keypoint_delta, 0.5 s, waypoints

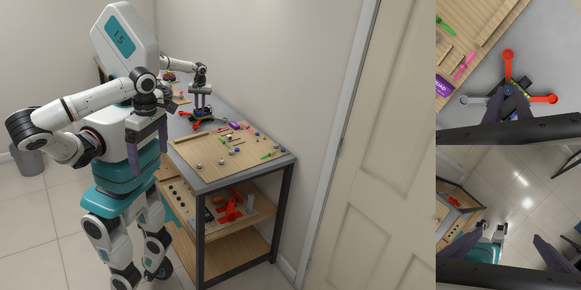R -187 617 863, 0 100 0, -46 0 -89, 128. L -76 937 1817, 0 100 0, -99 0 14, 24. Base. Camera 1020, 2 54 84, 100 -3 0

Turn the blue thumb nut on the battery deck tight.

R501500500499499501499499501 L500500500494500514506500486 B500500500
